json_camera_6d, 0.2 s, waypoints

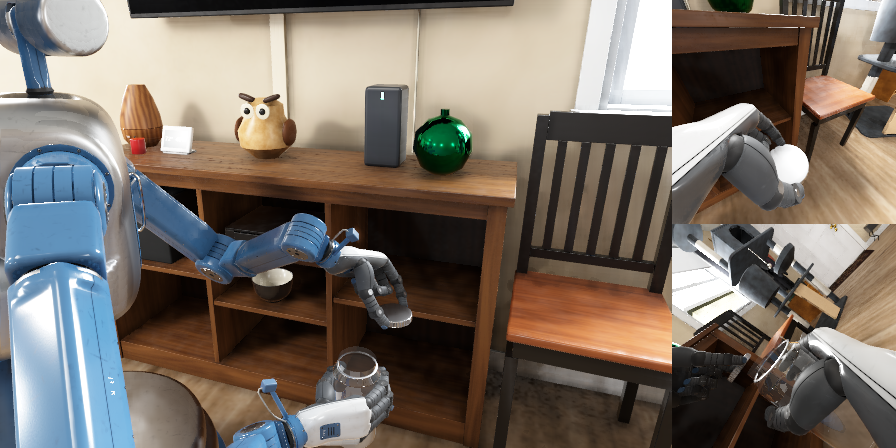R 57 326 1055, 33 -33 88, 94 11 -31, 64, tips 21 18 176, 30 107 177, 6 98 177, -18 101 172, -38 133 153. L 131 198 1113, 48 88 0, -54 30 -79, 52, tips 22 -16 176, 21 -114 178, 9 -64 89, -14 -61 79, -31 -59 72. Camera 1130, -1 -94 -34
{"right": {"position": [0.057, 0.326, 1.055], "rotation": [-0.010, -0.936, -0.351, 0.943, 0.108, -0.315], "gripper": 0.064, "thumb": [0.021, 0.018, 0.176], "index": [0.030, 0.107, 0.177], "middle": [0.006, 0.098, 0.177], "ring": [-0.018, 0.101, 0.172], "little": [-0.038, 0.133, 0.153]}, "left": {"position": [0.131, 0.198, 1.113], "rotation": [0.691, -0.378, -0.616, -0.538, 0.300, -0.788], "gripper": 0.052, "thumb": [0.022, -0.016, 0.176], "index": [0.021, -0.114, 0.178], "middle": [0.009, -0.064, 0.089], "ring": [-0.014, -0.061, 0.079], "little": [-0.031, -0.059, 0.072]}}

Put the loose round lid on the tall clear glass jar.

{"right": {"position": [0.056, 0.325, 1.055], "rotation": [-0.004, -0.937, -0.350, 0.945, 0.110, -0.307], "gripper": 0.049, "thumb": [0.022, 0.041, 0.174], "index": [0.030, 0.094, 0.176], "middle": [0.006, 0.097, 0.177], "ring": [-0.017, 0.098, 0.171], "little": [-0.038, 0.135, 0.151]}, "left": {"position": [0.076, 0.208, 1.038], "rotation": [0.640, -0.353, -0.683, -0.627, 0.274, -0.729], "gripper": 0.036, "thumb": [0.023, -0.045, 0.173], "index": [0.024, -0.084, 0.173], "middle": [0.009, -0.063, 0.090], "ring": [-0.014, -0.062, 0.079], "little": [-0.031, -0.059, 0.072]}}
